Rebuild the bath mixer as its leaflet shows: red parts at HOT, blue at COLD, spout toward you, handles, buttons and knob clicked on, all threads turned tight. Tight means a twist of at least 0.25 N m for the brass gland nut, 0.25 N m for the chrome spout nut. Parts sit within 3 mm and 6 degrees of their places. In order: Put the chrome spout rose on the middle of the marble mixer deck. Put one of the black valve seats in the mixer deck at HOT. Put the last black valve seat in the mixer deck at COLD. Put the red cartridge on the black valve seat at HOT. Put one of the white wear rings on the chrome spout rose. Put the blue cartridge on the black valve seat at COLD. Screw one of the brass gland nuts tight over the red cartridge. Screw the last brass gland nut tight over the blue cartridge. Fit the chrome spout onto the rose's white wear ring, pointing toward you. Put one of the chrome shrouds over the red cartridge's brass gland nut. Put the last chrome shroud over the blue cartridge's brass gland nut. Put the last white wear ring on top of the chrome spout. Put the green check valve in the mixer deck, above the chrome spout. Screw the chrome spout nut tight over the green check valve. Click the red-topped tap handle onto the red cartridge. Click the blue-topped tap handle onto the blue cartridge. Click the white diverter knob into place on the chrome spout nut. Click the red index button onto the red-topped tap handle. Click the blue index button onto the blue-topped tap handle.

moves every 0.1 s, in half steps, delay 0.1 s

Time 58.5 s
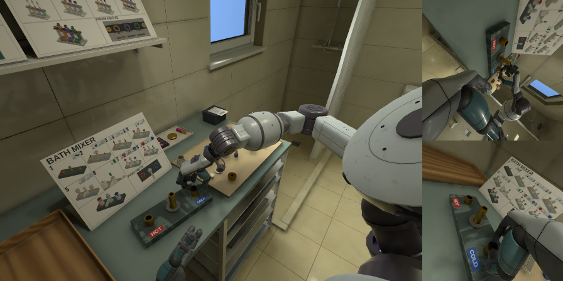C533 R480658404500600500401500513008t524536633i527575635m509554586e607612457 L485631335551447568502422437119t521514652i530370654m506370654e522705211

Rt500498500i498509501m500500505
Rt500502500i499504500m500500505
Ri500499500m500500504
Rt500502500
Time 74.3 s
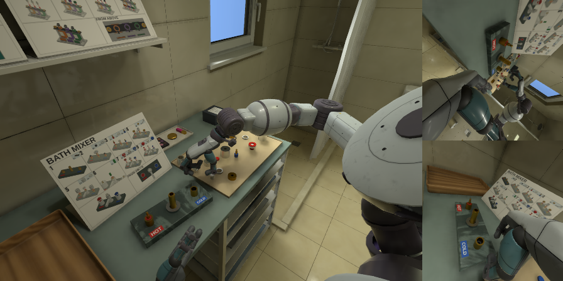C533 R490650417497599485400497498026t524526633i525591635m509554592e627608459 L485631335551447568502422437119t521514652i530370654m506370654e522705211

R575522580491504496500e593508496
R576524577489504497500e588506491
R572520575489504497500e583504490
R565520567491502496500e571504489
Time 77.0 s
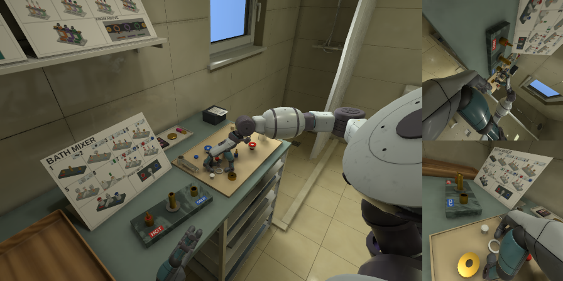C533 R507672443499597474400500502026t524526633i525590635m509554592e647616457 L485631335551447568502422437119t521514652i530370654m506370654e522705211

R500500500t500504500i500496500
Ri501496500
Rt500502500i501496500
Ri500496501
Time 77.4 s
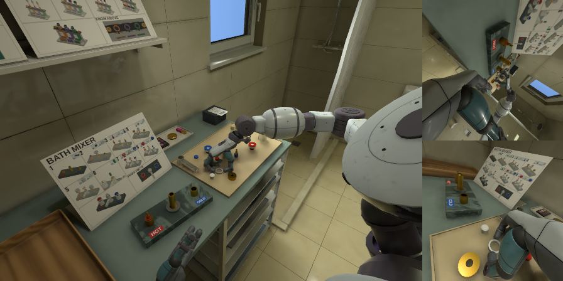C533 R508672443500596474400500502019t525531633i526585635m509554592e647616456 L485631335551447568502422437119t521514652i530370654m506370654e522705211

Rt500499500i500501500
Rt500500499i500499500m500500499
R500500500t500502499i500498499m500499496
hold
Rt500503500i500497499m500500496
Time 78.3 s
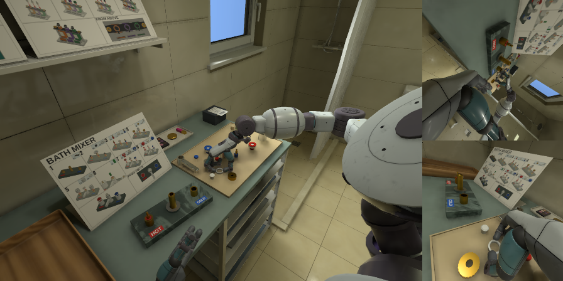C533 R507672443500596474400500502016t525532633i526583635m509554585e647616457 L485631335551447568502422437119t521514652i530370654m506370654e522705211

R500498500
R500492500m500501497
R500480500
R498460496
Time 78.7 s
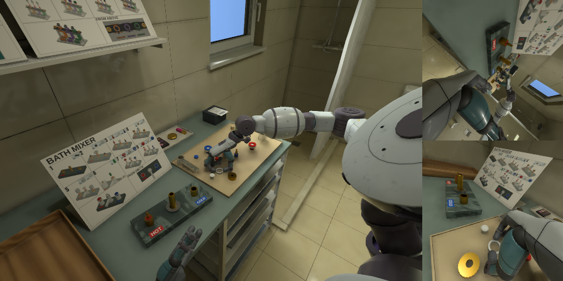C533 R507671443500596474400500502016t525532633i526583635m509555581e647615457 L485631335551447568502422437119t521514652i530370654m506370654e522705211

R493444490
R478438471
R459442449e459480508
R441452427e439480510
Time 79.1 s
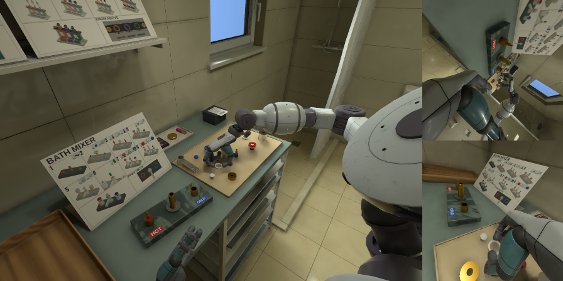C533 R505660439499596474400500502016t525532633i526583635m509555581e643612458 L485631335551447568502422437119t521514652i530370654m506370654e522705211

R432462416e425486508
R430470413e417490506
R430468413e418490503
R432468412e411486500
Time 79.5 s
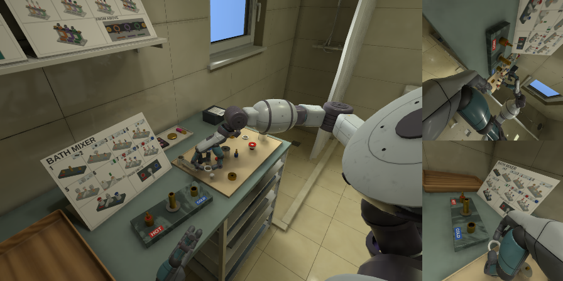C533 R491652422500596474400500502016t525533633i526583635m509555581e626609459 L485631335551447568502422437119t521514652i530370654m506370654e522705211

R432466412e410486496
R430470413e408486493
R430468413e405484488
R435472417e410484485
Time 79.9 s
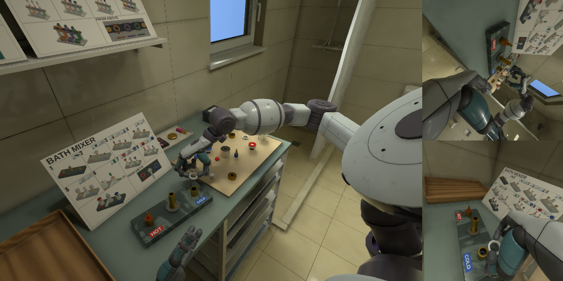C533 R476645405500596474400500502016t525533633i526583635m509555581e607606458 L485631335551447567502422437119t521514652i530370654m506370654e522705211

R441472423e415484482
R450478436e430486483
R459484449e444490485
R473500467e465498489
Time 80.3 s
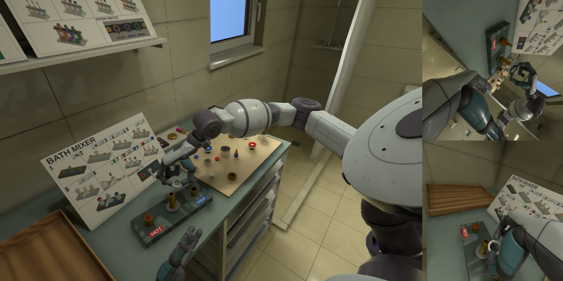C533 R464640390500596474400500502016t525533633i526583635m509555581e592603455 L485631335551447568502422437119t521514652i530370654m506370654e522705211

R486514483
R497524495
R499520498
hold
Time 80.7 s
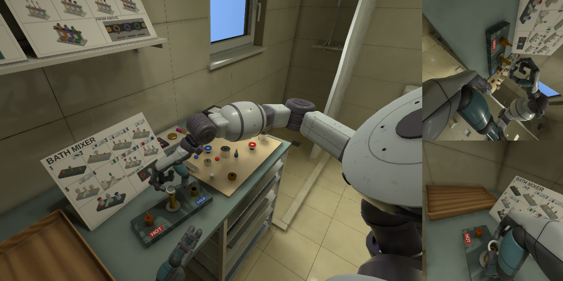C533 R462643386500596474400500502016t525533633i526583635m509555581e589604454 L485631335551447568502422437119t521514652i530370654m506370654e522705211

R500504500
hold
hold
hold
R498508501499500494500
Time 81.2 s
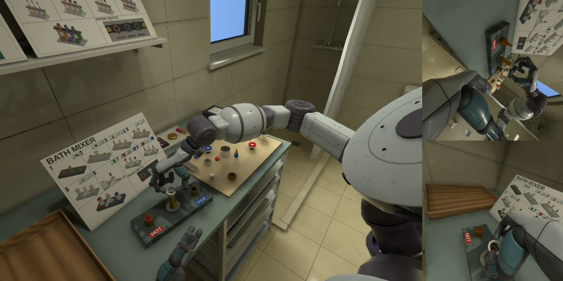C533 R462644386499596474400500502016t525533633i526583635m509555581e589605454 L485631335551447568502422437119t521514652i530370654m506370654e522705211

R497516499496500488500
R497522499496500488500
R498524501
R500530500
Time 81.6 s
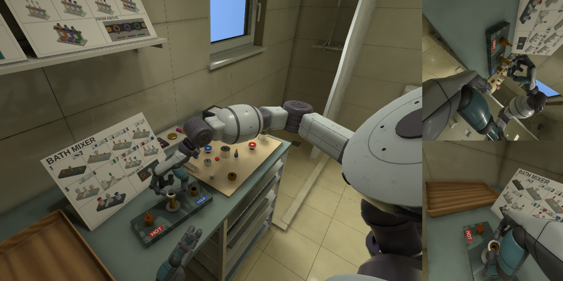C533 R461648386506596472400506502016t525533633i526583635m509555581e587606453 L485631335551447568502422437119t521514652i530370654m506370654e522705211

R500534500
R500538500e505514502
R500540500e505510502
R500540500e502516499
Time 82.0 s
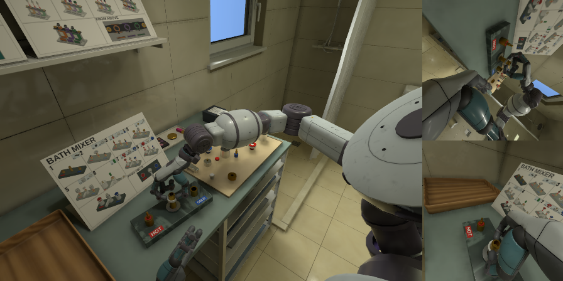C533 R462655386506596472400506502016t525533633i526583635m509555581e587609453 L485631335551447568502422437119t521514652i530370654m506370654e522705211

R500536500e502520499
R500530500
R501522502
R500512500
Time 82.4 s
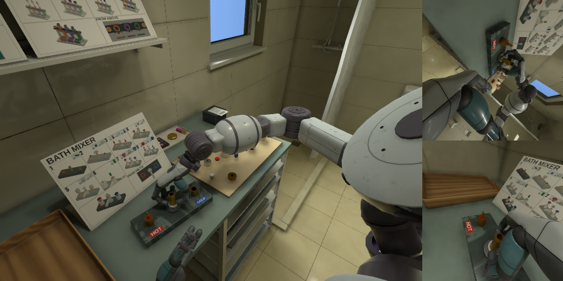C533 R461662386506596472400506502016t525533633i526583635m509555581e588613453 L485631335551447568502422437119t521514652i530370654m506370654e522705211

hold
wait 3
R500498500t500501499i500498500
Rt501500500i500499500
R500496500t500499500i500501500
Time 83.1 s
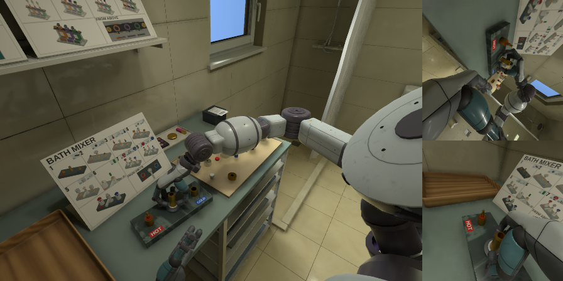C533 R461662386505596472400506502016t525533633i526583635m509555581e588613453 L485631335551447568502422437119t521514652i530370654m506370654e522705211

R500496500
R500484500t500498500i500502500
R500470500t500498500i500502500
R503442501t500495500i499506500m500499504
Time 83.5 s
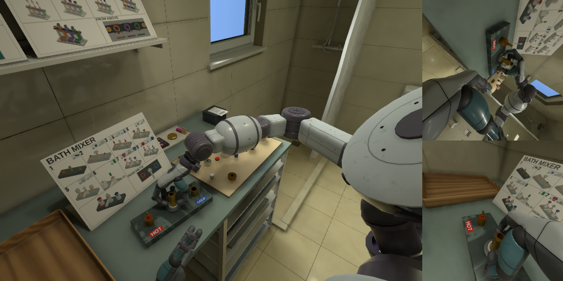C533 R461660386505596472400506502018t525531633i526584635m509555581e588612453 L485631335551447568502422437119t521514652i530370654m506370654e522705211

R507420505500502500500i499506500m500500507e505456504
R520408521503510501500t499496500m500499509e521444509
R536420537507522501500m500500507e545444517
R557450560507530501500m500500505e570460521
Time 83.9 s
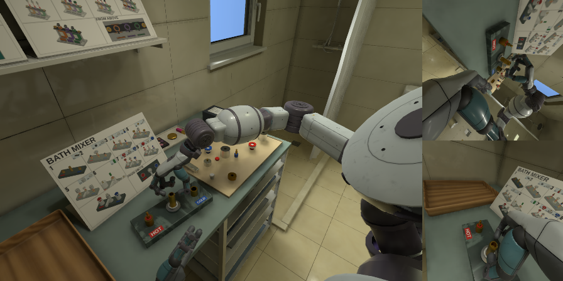C533 R464644389504596473400506507026t524526633i525590635m509554588e592602455 L485631335551447568502422437119t521514652i530370654m506370654e522705211

R572480575509532500500e589476522
R579504585509532500500m500500502e596488519
R578514583509534500500
R580520582510534497500
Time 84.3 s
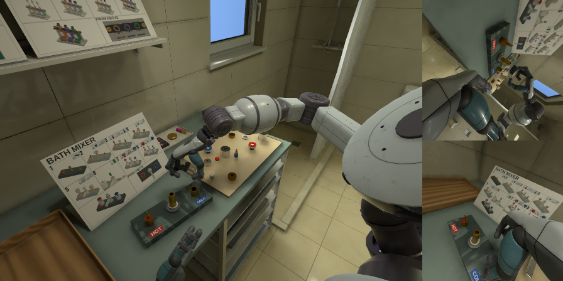C533 R479640404497598478405504530026t524525633i525591635m509554592e612599459 L485631335551447568503422437119t521514652i530370654m506370654e522704211

R580520582509534495500
R579520585509534495500e586498504
R579520585509534495500e584494500
R578518583509532495500e580500498
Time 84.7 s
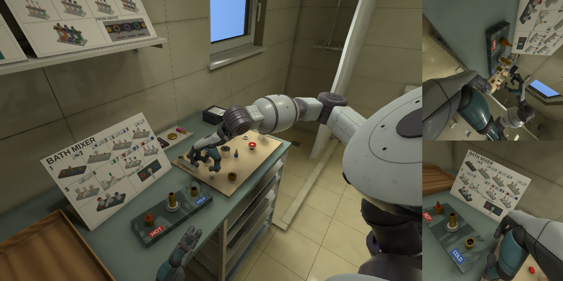C533 R495645421494599485415503552026t524525633i525591635m509554593e630599459 L485631335551447568502422437119t521514652i530370654m506370654e522705211

R578520583509534495500e574502494
R577522584511534494500e569502493
R577518584510534493500e570500492
R578520583508534494500e567502489
